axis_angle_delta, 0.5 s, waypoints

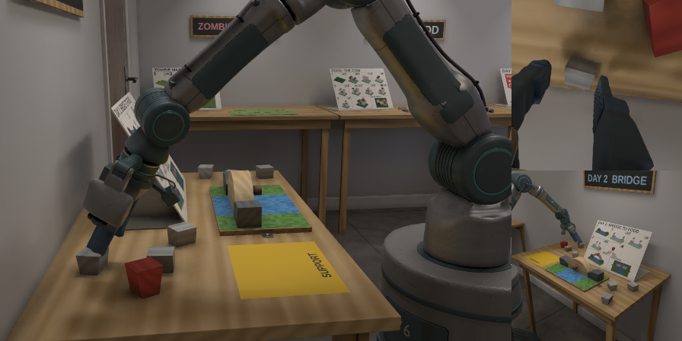R 645 -267 61, 37 -29 -88, 61 80 0, 59. Camera 851 572 385, -51 -83 -23, -85 52 1

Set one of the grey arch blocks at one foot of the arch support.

position: 1.5 -1.6 -4.1; rotation: -0.18 -0.97 -0.13 0.1
